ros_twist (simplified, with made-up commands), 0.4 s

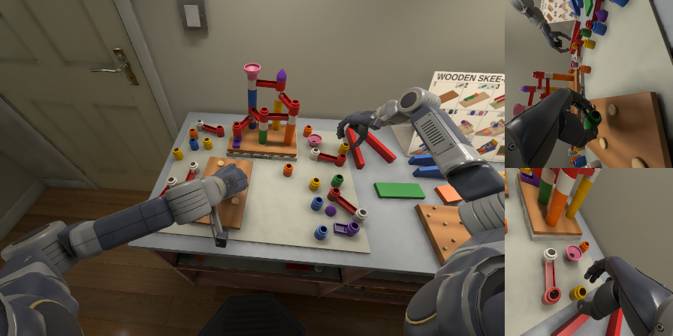R 625 -373 898, 0 0 -100, 86 50 0, 42, tips 15 18 124, 24 75 125, 7 75 125, -10 40 66, -22 39 60. L 445 49 898, 51 26 -82, -45 89 0, 25, tips 15 -28 124, 24 -69 125, 6 -68 124, -10 -41 58, -22 -41 52. Base. Camera 109 -5 1407, 62 -3 -78, -5 -100 0

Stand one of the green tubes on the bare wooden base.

right_twist: {linear: {x: 0.000, y: 0.000, z: 0.000}, angular: {x: 0.00, y: 0.00, z: 0.00}}
right_gripper: {position: 0.042}
right_thumb: {thumb_x: 0.000, thumb_y: 0.000, thumb_z: 0.000}
right_index: {index_x: 0.000, index_y: 0.000, index_z: 0.000}
right_middle: {middle_x: 0.000, middle_y: 0.000, middle_z: 0.000}
right_ring: {ring_x: 0.000, ring_y: 0.000, ring_z: 0.000}
right_little: {little_x: 0.000, little_y: 0.000, little_z: 0.000}
left_twist: {linear: {x: 0.007, y: -0.061, z: 0.015}, angular: {x: -0.29, y: 0.61, z: -0.05}}
left_gripper: {position: 0.010}
left_thumb: {thumb_x: 0.000, thumb_y: 0.000, thumb_z: 0.000}
left_index: {index_x: 0.000, index_y: 0.000, index_z: 0.000}
left_middle: {middle_x: 0.000, middle_y: 0.000, middle_z: 0.000}
left_ring: {ring_x: 0.000, ring_y: -0.002, ring_z: -0.002}
left_little: {little_x: -0.001, little_y: -0.002, little_z: -0.002}
cmd_vel: {linear: {x: 0.000, y: 0.000}, angular: {z: 0.000}}
